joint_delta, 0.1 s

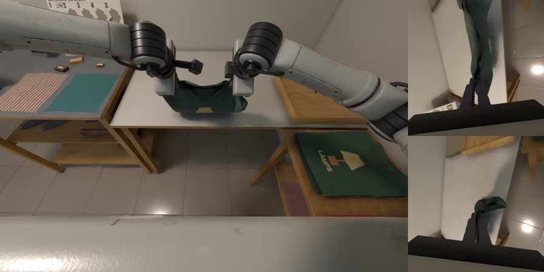R joints 74 29 -71 106 -139 91 158, 587 -99 1026, 64 0 -77, -77 0 -64, 5. L joints 108 28 -112 105 -119 66 -2, 591 102 1025, 64 0 -77, -77 0 -64, 8. Torso joints 402. Base. Head 0 56. Camera 141 0 1358, 56 0 -83, 0 -100 0

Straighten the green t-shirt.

R529480521456554526466497 L516495521458581507431499 E500499
